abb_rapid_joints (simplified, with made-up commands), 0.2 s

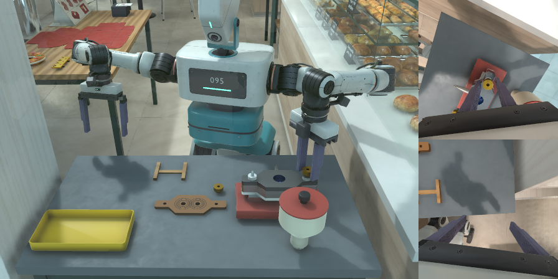R joints 146 80 -121 127 -73 98 -138, 343 -340 94, 14 1 -99, 8 -100 0, 128. L joints 124 61 -104 97 -72 104 -5, 438 346 124, 0 0 -100, 66 75 0, 42. Torso joints 193. Base. Camera 1384 386 788, -81 -27 -52, -31 95 -3
T_ROB_R: MoveAbsJ [145.8,79.9,-120.7,127.1,-73.4,98.2,-138.1], v10, fine, tool0;
T_ROB_R: g_MoveTo 128.0;
T_ROB_L: MoveAbsJ [123.7,60.7,-104.0,96.8,-72.0,103.6,-5.2], v10, fine, tool0;
T_ROB_L: g_MoveTo 42.0;
Set_torso [192.6];
Set_base [0.0,0.0,0.0];

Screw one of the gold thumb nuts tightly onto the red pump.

T_ROB_R: MoveAbsJ [145.9,79.9,-120.7,127.1,-73.3,98.2,-138.1], v10, fine, tool0;
T_ROB_L: MoveAbsJ [124.9,60.6,-105.6,96.8,-71.4,103.0,22.0], v40, fine, tool0;
Set_base [-0.1,-0.1,0.0];
